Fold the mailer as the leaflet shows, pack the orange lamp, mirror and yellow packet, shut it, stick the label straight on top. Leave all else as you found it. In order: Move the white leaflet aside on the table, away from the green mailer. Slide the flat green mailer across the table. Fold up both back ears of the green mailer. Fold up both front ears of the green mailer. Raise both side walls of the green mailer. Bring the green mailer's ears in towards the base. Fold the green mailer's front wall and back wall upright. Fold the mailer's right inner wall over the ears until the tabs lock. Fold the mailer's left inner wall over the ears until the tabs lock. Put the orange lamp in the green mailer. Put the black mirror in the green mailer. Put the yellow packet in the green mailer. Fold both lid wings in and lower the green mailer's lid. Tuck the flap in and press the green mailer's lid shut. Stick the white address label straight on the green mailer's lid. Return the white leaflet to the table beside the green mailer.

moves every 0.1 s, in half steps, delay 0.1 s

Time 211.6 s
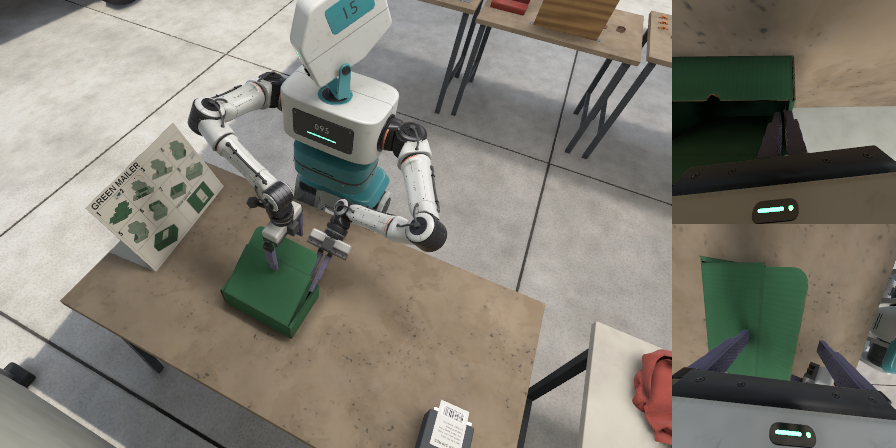C552 R474763428503600504550495586128e422677478 L490777402457550425589512457018e566707407

hold
hold
L500500502
L509496511501504490500e514498499
L523492524504512478500e526490501
L529488531509516469500e532468499
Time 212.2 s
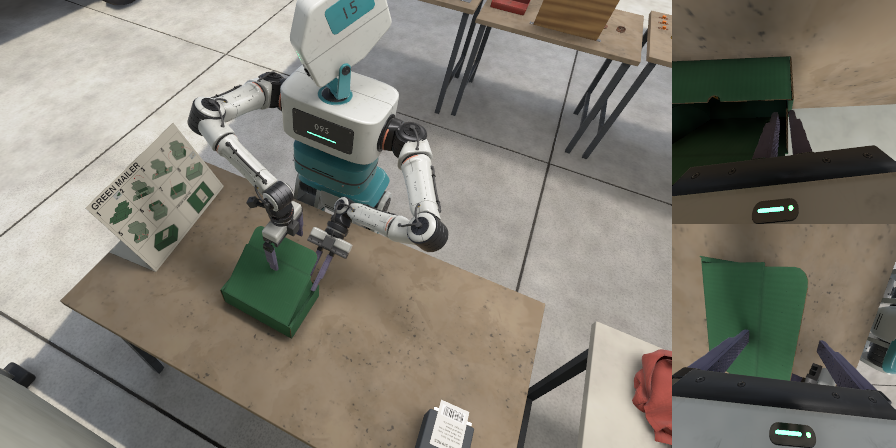C552 R474763428503600504550495586128e422677478 L491776404458553426589508455018e567707407

L533490531516518464500e530448501
L549498509532514463500
L564504481548506463489e607438527
L554500462542516476500
R500500500 L531492447521538494500
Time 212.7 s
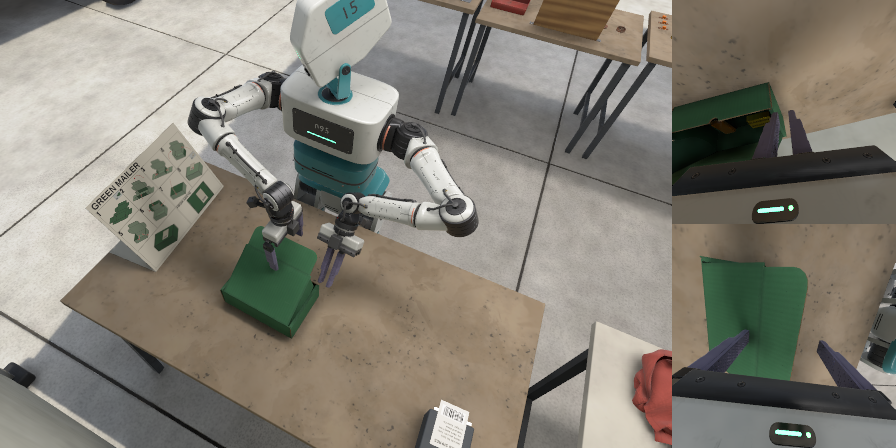C552 R474763428503600504550495586128e422678479 L505775404471584454580495440018e591692412

L520488436504552504500e614492557
L514490438499554508500e581494550
L503494449497548506500
L496496456497544506500
L496496456496542504500
